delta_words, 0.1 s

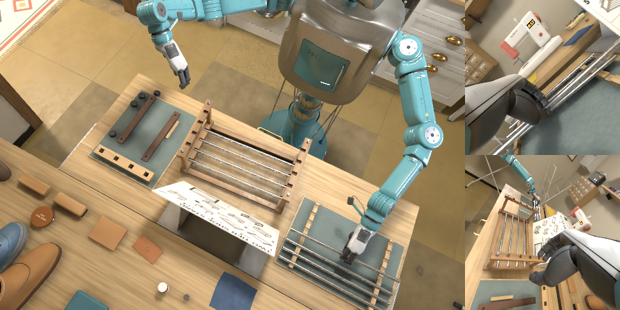R -127 919 717, 0 100 0, 53 0 -85, 37, tips 15 21 125, 21 73 126, 4 73 126. L 456 1197 198, -13 96 -24, 44 27 86, 7, tips 15 -39 124, 21 -61 125, 4 -61 125. Base. Camera 1271, 5 90 43, 100 -5 0

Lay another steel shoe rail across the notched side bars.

R right 0 open 1t500500500i500501500 L left 27 up 36 away 15 tipaway 1 tipright 1 close 7t501488496i500507498m500504499 B500500500
